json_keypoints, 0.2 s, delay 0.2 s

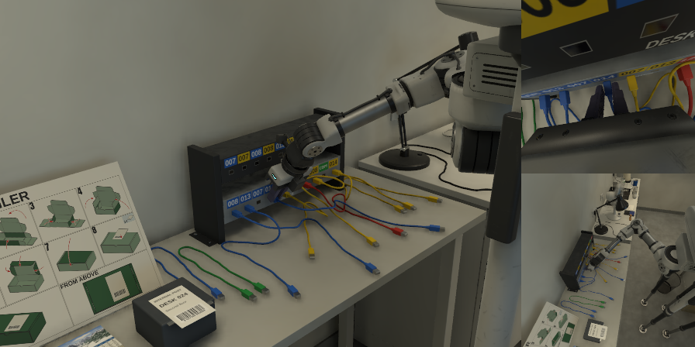R 819 -40 847, 57 1 -82, 0 -100 0, 15. Camera -183 848 1457, 71 -60 -38, -65 -76 -3
{"arm": {"points": [751.2, -41.0, 945.5, 819.3, -22.7, 846.8, 819.5, -58.0, 846.7]}}

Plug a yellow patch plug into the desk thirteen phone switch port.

{"arm": {"points": [747.2, -41.2, 949.9, 815.2, -18.6, 851.1, 815.3, -62.5, 850.9]}}
